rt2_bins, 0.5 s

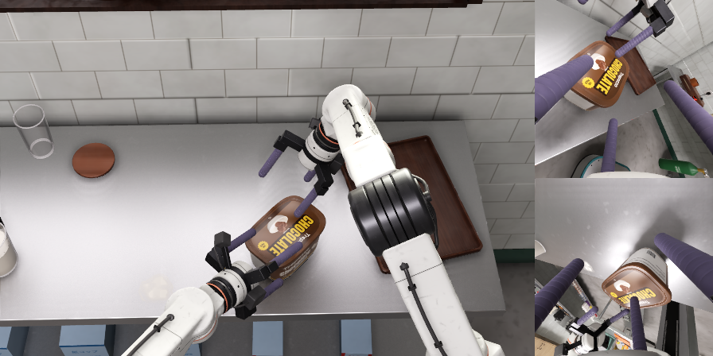R 637 -411 142, 22 40 -89, 0 -91 -41, 116. L 541 -262 164, 3 -93 -36, -56 -32 77, 116. Camera 81 265 1463, 38 -41 -83, -73 -69 1

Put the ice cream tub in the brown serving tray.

0 125 124 134 128 128 128 0 125 124 134 128 128 128 0
